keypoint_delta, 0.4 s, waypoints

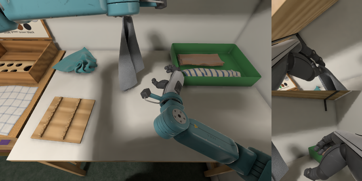R 99 359 361, -32 49 81, 77 -37 53, 52, tips 15 14 124, 21 80 125, 4 80 126. L -35 188 478, 3 85 53, 28 50 -82, 0, tips 15 -42 123, 26 -52 125, 4 -54 124. Base. Head 0 52. Camera 520, 0 78 62, 100 0 0

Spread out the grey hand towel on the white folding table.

R471525484504469525510482505t500500500i500500500m500500500 L513501512492500500489500499t503479491i494514492m501506497 B500500500
